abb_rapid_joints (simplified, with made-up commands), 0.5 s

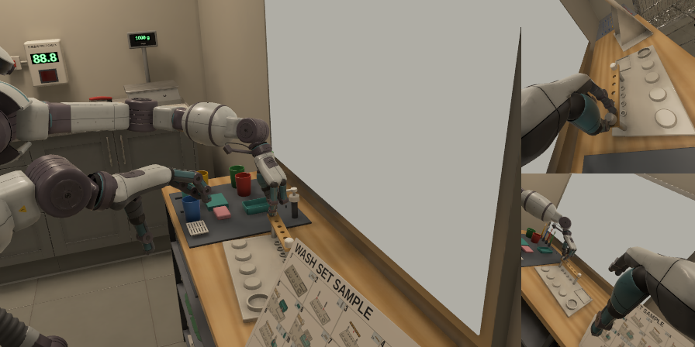R joints 117 102 -83 132 99 -30 -4, 568 -373 349, 39 25 -88, 75 46 47, 119, tips 21 -14 152, 30 130 154, 6 130 155. L joints 104 39 -82 80 98 -54 -32, 847 107 117, 2 -1 -100, -41 91 -1, 0, tips 7 -44 153, 37 -72 155, 9 -55 87. Torso joints 436. Base. Camera 613 -1239 762, 14 92 -36, 98 -17 -5
T_ROB_R: MoveAbsJ [116.9,102.3,-83.0,131.8,98.9,-30.1,-4.3], v10, fine, tool0;
T_ROB_R: g_MoveTo 119.0;
T_ROB_R: Set_thumb [21.3,-13.6,151.9];
T_ROB_R: Set_index [29.9,129.6,153.6];
T_ROB_R: Set_middle [5.8,130.3,154.5];
T_ROB_L: MoveAbsJ [104.0,38.8,-82.0,80.0,98.1,-53.9,-31.6], v10, fine, tool0;
T_ROB_L: g_MoveTo 0.0;
T_ROB_L: Set_thumb [7.3,-44.1,152.8];
T_ROB_L: Set_index [36.8,-71.6,155.2];
T_ROB_L: Set_middle [8.9,-55.4,87.1];
Set_torso [435.7];
Set_base [0.0,0.0,0.0];

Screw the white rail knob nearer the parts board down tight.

T_ROB_R: Set_thumb [21.2,-13.5,151.9];
T_ROB_R: Set_index [30.0,129.5,153.6];
T_ROB_R: Set_middle [5.7,130.2,154.5];
T_ROB_L: MoveAbsJ [104.0,38.8,-82.0,79.9,98.1,-53.9,-31.7], v10, fine, tool0;
T_ROB_L: g_MoveTo 9.5;
T_ROB_L: Set_thumb [9.9,-35.6,152.8];
T_ROB_L: Set_index [33.9,-79.2,155.1];
T_ROB_L: Set_middle [8.9,-55.4,86.8];
Set_base [0.1,0.0,0.0];
